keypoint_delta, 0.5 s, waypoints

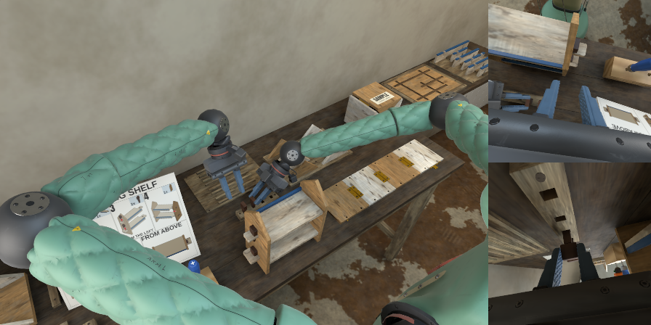R 12 980 767, -62 67 -40, 54 -1 -84, 24. L -49 784 640, 25 90 -36, -85 2 -53, 32. Base. Camera 1045, -2 72 69, 100 3 0

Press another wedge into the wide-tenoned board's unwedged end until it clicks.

R563448502511500482487501519 L500500500 B500500500
